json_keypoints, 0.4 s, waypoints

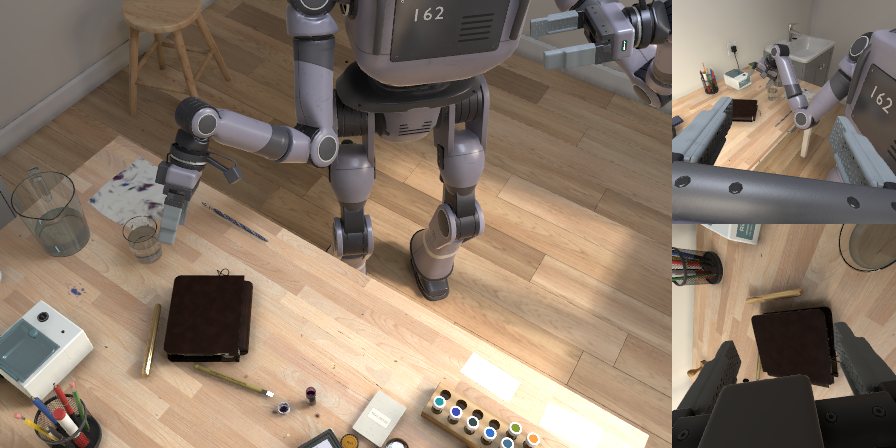R 374 -566 173, 47 -37 -80, -83 13 -54, 94. L 359 76 487, -17 -96 -22, -97 20 -15, 94. Camera 1149 -423 1137, -60 13 -79, 19 98 1
{"right": {"points": [318.1, -521.7, 269.9, 421.3, -573.4, 204.4, 327.0, -558.2, 142.6]}, "left": {"points": [379.0, 190.9, 513.4, 304.0, 87.1, 478.0, 414.3, 64.2, 495.4]}}

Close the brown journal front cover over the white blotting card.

{"done": true}
